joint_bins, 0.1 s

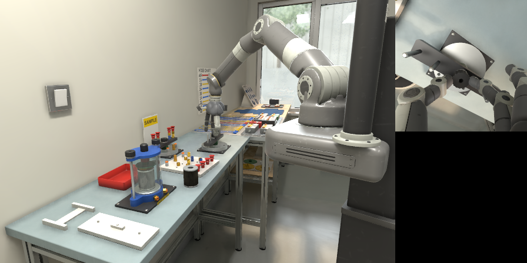R joints 35 53 20 76 -35 61 10, 684 -262 945, 5 0 -100, 78 -62 4, 29, tips 0 -28 175, 30 94 176, 0 25 178, -30 95 176. Torso joints 827. Base. Camera -173 772 1257, 67 -71 -22, -73 -69 -3

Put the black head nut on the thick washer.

128 128 128 128 128 128 128 24 128 125 129 128 128 128 128 133 130 128 128 128 128 128 128 128
